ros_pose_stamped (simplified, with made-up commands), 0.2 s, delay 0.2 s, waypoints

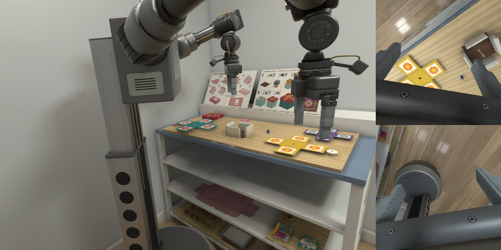R 483 -352 255, 0 0 -100, 0 -100 0, 110. L 368 125 296, 0 0 -100, 0 100 0, 110. Base. Camera 219 -851 416, -7 96 -27, 100 5 -8
right_pose: {position: {x: 0.4830, y: -0.3519, z: 0.2552}, orientation: {x: 1.000, y: 0.000, z: -0.001, w: 0.000}}
right_gripper: {position: 0.1100}
left_pose: {position: {x: 0.3678, y: 0.1247, z: 0.2959}, orientation: {x: 0.001, y: -1.000, z: 0.000, w: 0.000}}
left_gripper: {position: 0.1100}
base: {forward: 0.0000, left: 0.0000, turn_left: 0.000}

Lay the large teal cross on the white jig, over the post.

right_pose: {position: {x: 0.4825, y: -0.3530, z: 0.2559}, orientation: {x: 1.000, y: 0.000, z: 0.000, w: 0.000}}
left_pose: {position: {x: 0.3668, y: 0.1244, z: 0.2963}, orientation: {x: 0.001, y: -1.000, z: 0.000, w: 0.000}}
base: {forward: 0.0791, left: 0.0000, turn_left: 0.001}
